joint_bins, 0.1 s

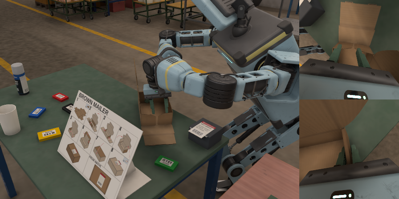R joints 120 26 -97 113 45 -86 93, 558 -72 22, 59 -3 -81, -2 -100 2, 16. L joints 134 31 -97 94 -77 91 -37, 529 145 89, -12 2 -99, 98 -16 -13, 46. Torso joints 266. Base. Camera 712 1143 727, -12 -86 -50, -99 14 0

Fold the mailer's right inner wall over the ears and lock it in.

128 128 129 128 129 128 127 84 127 131 129 128 126 129 111 106 128 128 128 128
